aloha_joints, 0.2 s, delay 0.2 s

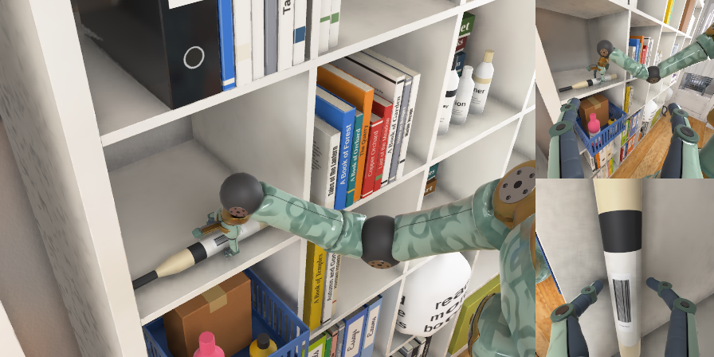R joints 40 21 -12 86 7 -104 48, 487 -280 22, 31 -30 -90, 64 -64 43, 42, tips 0 -27 96, 0 27 97. L joints 24 32 -6 103 -62 81 -148, 362 97 149, -3 -100 -7, -100 3 1, 83, tips 0 50 96, 0 -49 97. Torso joints 581. Camera 303 435 740, 11 -78 -62, -99 -13 0
[0.421, 0.556, -0.110, 1.805, -1.090, 1.417, -2.580, 1.00, 0.000, 0.050, 0.096, 0.000, -0.049, 0.097, 0.696, 0.375, -0.217, 1.501, 0.119, -1.817, 0.842, 0.51, 0.000, -0.027, 0.096, 0.000, 0.027, 0.097, 0.581]

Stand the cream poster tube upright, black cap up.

[0.420, 0.556, -0.109, 1.807, -1.090, 1.416, -2.579, 1.00, 0.000, 0.050, 0.096, 0.000, -0.049, 0.097, 0.698, 0.375, -0.218, 1.490, 0.119, -1.811, 0.840, 0.34, 0.000, -0.019, 0.096, 0.000, 0.019, 0.097, 0.581]
